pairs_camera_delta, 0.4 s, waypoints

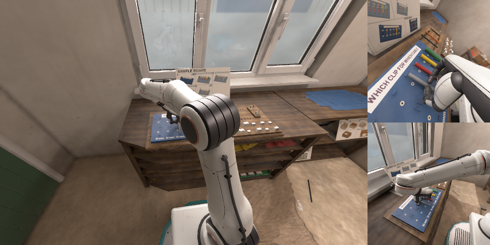R -30 7 776, 1 75 67, 99 -9 9, 0, tips 24 50 155, 26 80 157, 9 64 90, -14 60 80, -31 59 72. Base. Head -7 42. Camera 578, 0 -74 -67

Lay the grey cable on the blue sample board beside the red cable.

position x=+0 y=+6 z=+7 rotation rx=+0.1 ry=+0.0 rz=+0.0 thumb thumb_x=+1 thumb_y=+6 thumb_z=-3 index index_x=+1 index_y=-6 index_z=-3 middle middle_x=+0 middle_y=+0 middle_z=+0 ring ring_x=+0 ring_y=+0 ring_z=+0 little little_x=+1 little_y=-1 little_z=+1 | base forward=+0 left=+0 turn_left=+0.0 | head pan=+0.0 tilt=-0.1
